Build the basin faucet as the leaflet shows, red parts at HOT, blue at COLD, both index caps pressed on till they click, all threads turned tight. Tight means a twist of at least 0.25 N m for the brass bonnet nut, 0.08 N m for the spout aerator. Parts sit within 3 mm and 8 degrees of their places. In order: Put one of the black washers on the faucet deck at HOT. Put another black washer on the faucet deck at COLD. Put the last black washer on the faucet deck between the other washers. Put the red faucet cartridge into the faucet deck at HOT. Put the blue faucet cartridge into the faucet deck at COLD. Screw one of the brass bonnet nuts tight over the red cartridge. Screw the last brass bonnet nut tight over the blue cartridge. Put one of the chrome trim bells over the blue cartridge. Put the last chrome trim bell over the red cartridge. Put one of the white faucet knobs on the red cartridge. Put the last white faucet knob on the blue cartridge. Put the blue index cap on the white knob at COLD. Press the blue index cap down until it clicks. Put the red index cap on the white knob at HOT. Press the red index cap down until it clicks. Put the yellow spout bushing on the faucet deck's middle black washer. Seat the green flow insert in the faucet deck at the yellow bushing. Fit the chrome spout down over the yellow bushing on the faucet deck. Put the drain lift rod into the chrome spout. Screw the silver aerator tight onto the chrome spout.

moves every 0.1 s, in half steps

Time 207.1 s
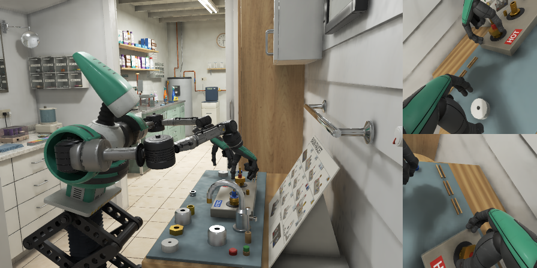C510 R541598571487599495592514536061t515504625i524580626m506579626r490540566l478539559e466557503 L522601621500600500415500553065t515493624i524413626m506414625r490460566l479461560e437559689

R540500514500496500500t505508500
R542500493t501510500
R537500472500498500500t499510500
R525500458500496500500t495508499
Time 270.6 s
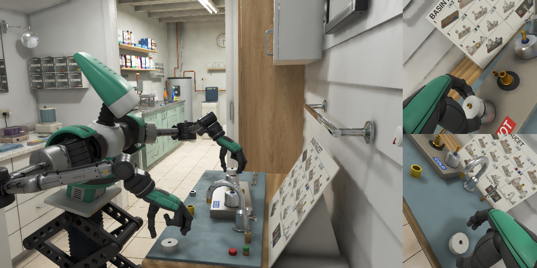C510 R476601457502600500597498524065t515507624i524587626m507587626r490541566l479539559e370564442 L528590564504600502410503544039t515482624i524428625m506428625r490457556l478458551e481566653

R499514502t500505500i500496500m499495500 L500500500t500494499i500503500m500504499
R501528503 L500502500t501500500i500501500m500501500
R501536503t500505500m500495500 L500500500t500501500i500499500m500499500
R499532502t500504500i500496500m500494500 L500498500t500501500i500498500m500498500
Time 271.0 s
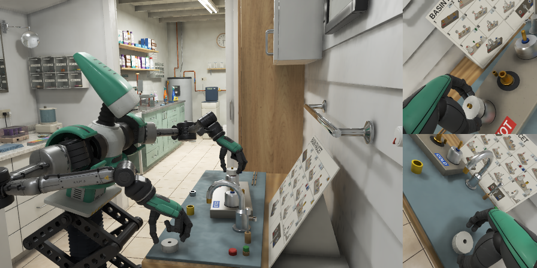C510 R476606457502600500597498524056t515512624i524583626m506582626r490541566l479539559e369564442 L528590564504600502410503544042t515484624i524427625m506427625r490457556l478458551e481566653

R499526502t500504500i500495500m500494500 L500494500t500502500i500497500m500497500
R499516502t500504500m500494499 L499490502t500502500i500497500m500497500
R500508500t500504500i500495500m500494499 L502472512t500505500i500494500m500494500r500502503l500501503
Rt500504500i500495500m500494500 L506458528t500503500i500494500m500494500r500503504
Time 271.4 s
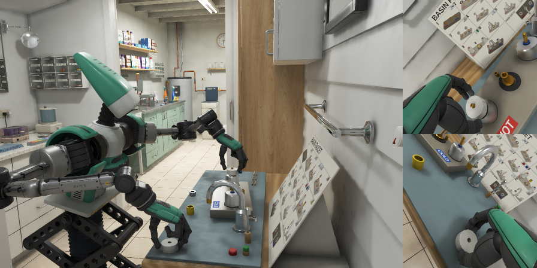C510 R476609457502600500597498524044t515516624i524577626m506574625r490541566l479539559e369564442 L529587565504600502410503544051t515487624i524422625m506421625r490458558l478459552e481565653

Rt500504500i500494500m500495500 L513466559r500502507l501502506
Rt500499500i500494500m500501500 L517490587l501500504e460494562
Ri500494500 L521510603498500499500r500501503l500500503e447500574
Rt500504499i500498499m500497499 L521518605r500500502l500500502e441502573
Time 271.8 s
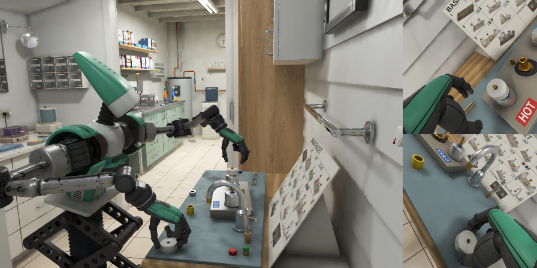C510 R476609458502600500597498524043t515515625i524571626m506574625r490541566l479539559e369563442 L533585582505600502410503544055t515488624i524419625m506418625r490460563l478460557e474563664

Rt501513499i499496499m500493499r500500498l500500499 L519526602497500501500r500500502
R499494502t502519497i499494498m500491498r500500497l500500497 L521528599r500500502
R500468506t501516497l501500497e502506501 L523532600r500500502l501500501
R500438517i499492498r500500497e506504500 L521534599
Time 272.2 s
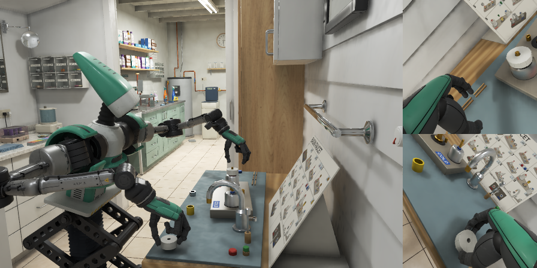C510 R476605458502600500597498524039t515518624i524572625m506572625r490540563l479539556e369563442 L537591602504600500410503544055t515488624i524419625m506418625r490460566l479460559e462565676

R504418538t501515497r500500497l501501498e517498494 L520536601
R510408560l500500498e532488489 L521534599498500499500l500501501
R516416578t501516497m500492497r500500497l500500498 L519538598
R527426584500500500500l500500498 L519538594
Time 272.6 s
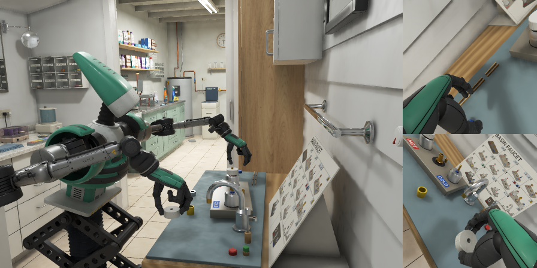C510 R478588471502600500597498524039t515518624i524572625m506572625r490540560l479539554e375562440 L541599622504600499410504544055t515488624i524419625m506418625r490460566l479461560e452564683

R540436589t501517497i499491499r500501497l500501498 L516532578497498501500
R551442589l500501498 L513524559
R562452587m499492498r500501498 L506512533
R571460582
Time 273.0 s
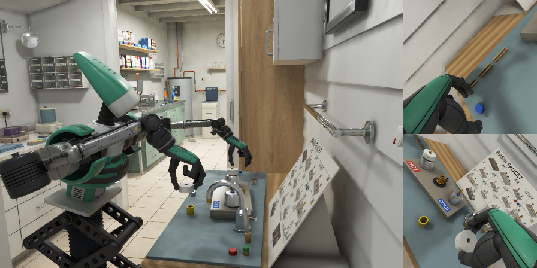C510 R489577489501600500597499524039t515518624i524572626m506572625r490541557l478540552e394554438 L544603632503600498410504544055t515488624i524419625m506418625r490460566l479461560e447563686

R578468579r500501499l500501499e610450520 L500500500
R584476576e606450527
R590482572499500497500
R593492569i499491498r499501499
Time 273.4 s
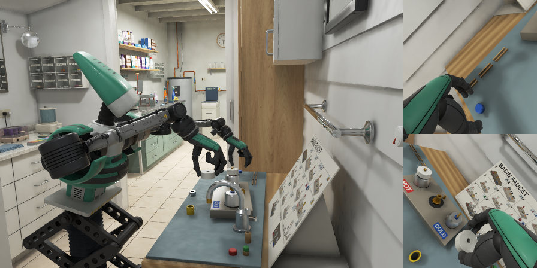C510 R506573504501600500597499524039t515518624i524572626m506572625r490542557l478541551e416544443 L544603632503600498410504543055t515488624i524419625m506418625r490460566l479461560e447563686

R596506562
R592520556
R571536539
R545544522
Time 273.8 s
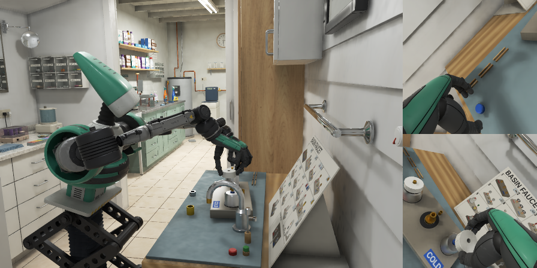C510 R523577514501600500597499524039t515518624i524572626m506571625r490543556l478541551e434542453 L544603632503600498410504543055t515488624i524419625m506418625r490460566l479461560e447563686

R519532507
hold
R499500497
hold
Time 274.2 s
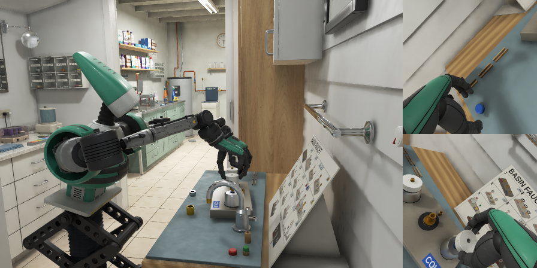C510 R524580514502600500597498524039t515518624i524572626m506571625r490543556l478541551e436543454 L544603632503600498410504543055t515488624i524419625m506418625r490460566l479461560e447563686

hold
hold
R501504498503500499500 L500496500t500497500i500503500m500502500
R503508499e498498499 L498494499t500495500i500505500m500505500
R503512499 Lt500495500i500505500
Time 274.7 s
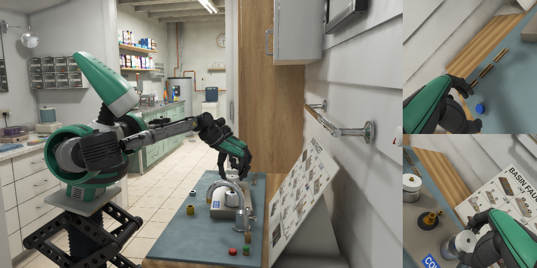C510 R525581514502600501597498524039t515518624i524572626m506571625r490543556l478541551e436544453 L544603632503600498410504543048t515485624i524422625m506422625r490460566l479461560e447563686

R502508501 Lt500496500i500505500m500505500
R498512499 L500500500t500499500i500501500m500501500
R498514499 Lt500494500i500503500m500503500r500500499l500500499
R500522500 Lt500501500i500501500m500500501r500500499l501500500
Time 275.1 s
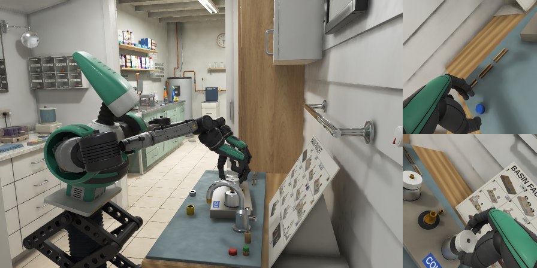C510 R525584514502600501597498524039t515518624i524571626m506571625r490543556l478541551e436544453 L544603632503600498410504543040t515481624i524426625m506425625r490460566l479461559e447563686

R500522500 Lt500494499i500504499m500503499l500500499
R500522500 Lt500501500i500499500m500501500r500500501l500500501
R500520500 Li500499500
R500514500 Lt500502501
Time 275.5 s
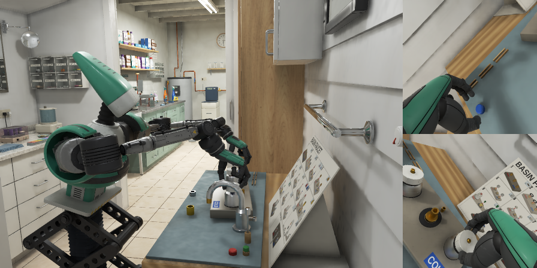C510 R525589514502600501597498524039t515518624i524571626m506571625r490543556l478541551e436546453 L544603632503600498410504543040t515481624i524426625m506426625r490460566l478461560e447563686

R500508500
hold
Rt500518497 Ll500500499
hold
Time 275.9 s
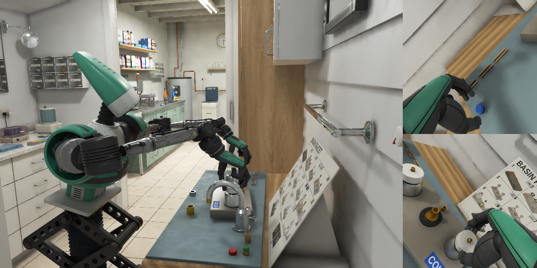C510 R525589514502600501597498524039t515518624i524571626m506571625r490543556l478541551e436546453 L544603632503600498410504543040t515481625i524426625m506426625r490460567l478461560e447563686

hold
hold
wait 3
R500502500t500509499i500496499m500496499 L500514500t500494499i500504500m500505500
Rt500501500i500499500m500499500 L501528498
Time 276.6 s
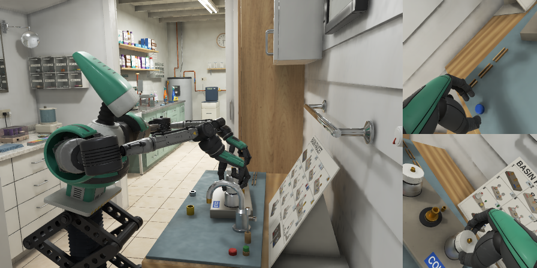C510 R525589514502600501597497524039t514517624i524571626m506571625r490543556l478541551e436546453 L544604632503600498410504543035t515478624i524428625m506429625r490460567l478461559e447563686

Rt500499500i500501500m500501500 L501536498t500494500i500504500m500505500
R500498500t500499500i500502500m500502500 L501532498i500504500m500505500
R500496500t500498500i500503500m500502500 L500524500t500497500i500504500m500505500
R500488500t500498500i500503500m500503500 L500516500t500496500i500504500m500505500
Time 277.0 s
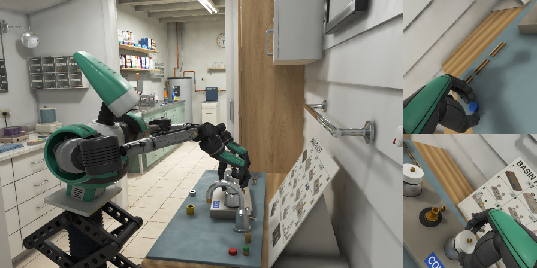C510 R525589514502600501597498524044t514515625i524574626m506574625r490543556l478541551e436546453 L544610631503600498410504544025t515474624i524433625m506435625r490460567l478461559e447564686

R500464496500496500500t500495500i500507500m500506500r500500503l500500502 Lt500495500i500504500m500505500
R498438488500488500500t500497500m500506500r500499504l500499503 Li500504500m500505500
R497420469500478500500t501500500i500504500r501497505l501498506e485480494 Lt500495500i500504500m500505500
R495420447502470501500r500498505 L500502500t500494500i500504500m500503500
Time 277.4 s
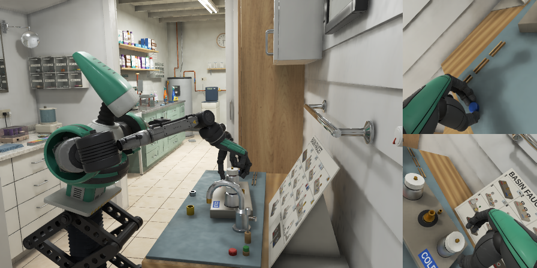C510 R524577510502600501594498534053t515512625i524580626m506580625r490540561l478540555e434544452 L544611632503600498410504543018t516472625i524438625m506440626r490460567l478461559e447564686

R494434424502464501500r500500504l500500503 Lt499498499i500504500m500500499
R492452413500462500500t500501500m501500500r500501503l500500502 Li500505500
R492472406500460500500r500500502l500500502 Lt500494499i499500500m500503499r500500499
R491484404500460500500r500500502 L499498497t501489498i499501499m500505499r500500498
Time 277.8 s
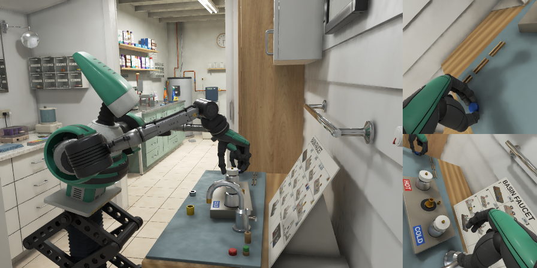C510 R523568493502600503582497558052t515513625i524580626m507580625r490541565l478540559e429545449 L544611631503600498410504543017t515471625i524440626m506440625r490460566l478461559e447564686

R490498401500460500500e488510491 L497476486t501485496i499503498m500506498r500500497l501499497
R490506401500462500500r500500501 L495450468t501485496i499505498m500507497r500500497
R490516401500462500500 L490434438i499506498r500500497
R490526401499460502500 L487438415m499508497r500500497l501500498
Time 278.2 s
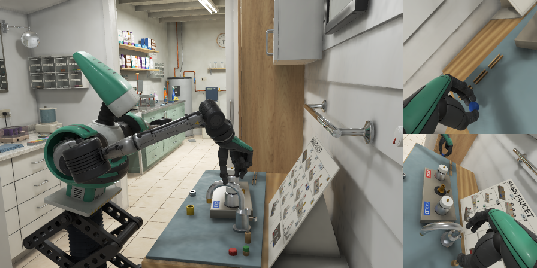C510 R520569473502600503563496577052t515513625i524580626m507580625r490541566l478540559e428548447 L542601623503600498410504544015t516469625i523439625m507439626r490460562l479460556e449564684

R491538404499460502500 L484444399500502500500r500500497l500500498e547500474
R491550408500460500500 L483450396
R490566416498462499500 L482454394r500500497l500500498
R492578428498464499500 L483458392
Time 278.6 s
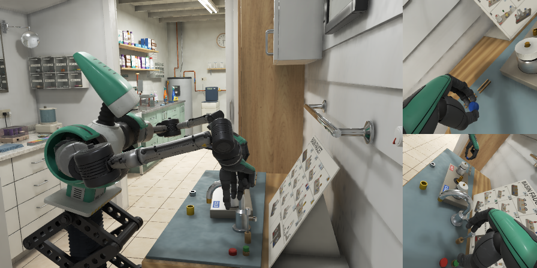C510 R519580454502600504540496591052t515513625i524580626m507580625r490541566l478540559e434552450 L539591602504600499410504544014t516469625i523439625m506440626r490460559l479460554e459564678

R494592450498470499500 L483462392r500499497l500499498
R497600471500478500500e524528516 L483464392
R499590487499488502500 L481466391
R500568496 L480466389r499499499l500499499e559486427
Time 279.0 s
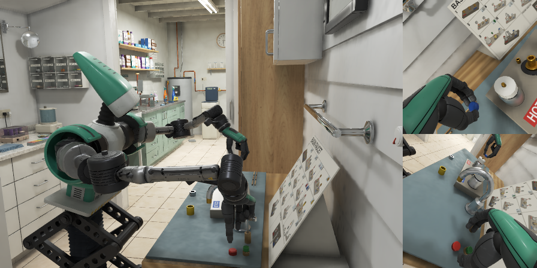C510 R518599449501600504528496596052t515513625i524580626m507580625r490541566l478540559e439558454 L535584580504600499410504544014t516469625i523439625m506440626r490459557l478459552e472564666

R498538499498500499500 L480470389e557484422
L482470389e550482417
L482474389r500498499e546484411
L481474387498500499500e539480408
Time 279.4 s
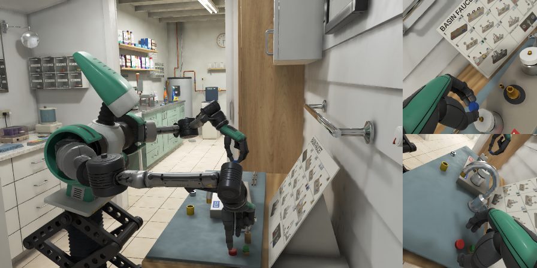C510 R518602449501600503528497596052t515513625i524580626m507580625r490541566l478540559e438560453 L531578557504600499410504544014t516469625i523439625m506440626r490458556l478458551e483561649

R499502502 L481482387e534482404
L481480387e526478403
L481486387e518482400
L481490387e511482397
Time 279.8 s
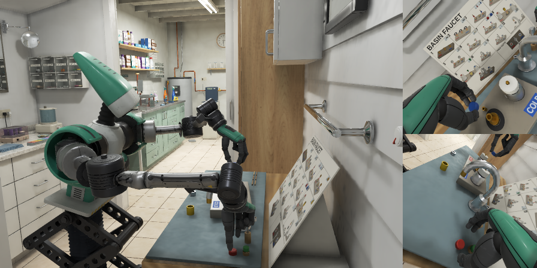C510 R518602449501600503528497596052t515513625i524580626m507580625r490541566l478540559e438560453 L527575534504600499410504544014t516469625i523439625m506440626r490457556l478458551e488557629

L480502389t500487497l500500499e504486398
L480514393e498492407
L487530419
L492538450
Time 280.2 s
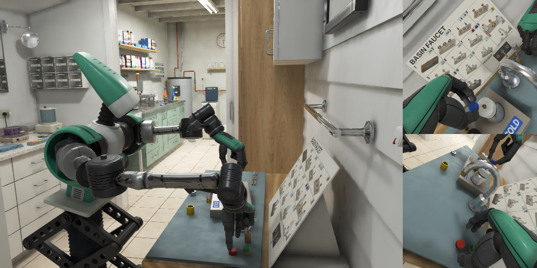C510 R518603449501600503528497596052t515513625i524580626m507580625r490541566l478540559e438560453 L524579515504600499410504544014t516469625i523439625m506440626r490457556l478458551e489555610

L497528480
L498512495499500502500
hold
L500498500500500500500
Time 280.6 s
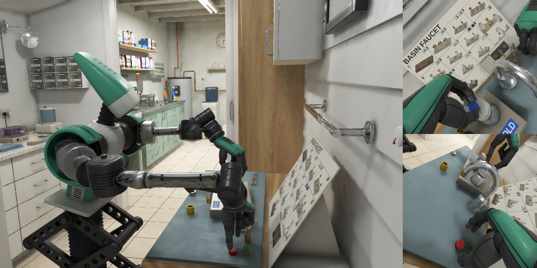C510 R518602449501600503528497596052t515513625i524580626m507580625r490541566l478540559e438560453 L523582514503600499410503544014t516469625i523439625m506440626r490457556l478458551e488557608

hold
R500498500t500505500i500495500m500495500 L498502499
R500494500 L498506499504500500500
Rt500505500i500495500m500495500 L498508499505500498500
